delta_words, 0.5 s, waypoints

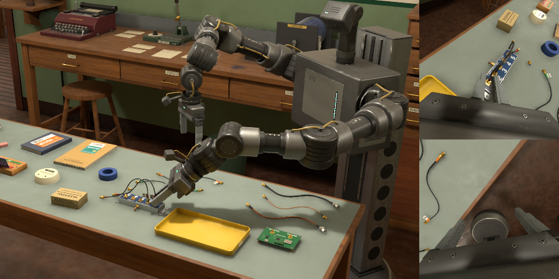R -50 767 1794, 0 100 0, -45 0 90, 110. L -139 811 1431, -73 69 0, 0 0 100, 15. Camera 849, 1 40 92, 100 -2 0

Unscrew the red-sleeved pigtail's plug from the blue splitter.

R right 0 L left 1 down 1 cw 33
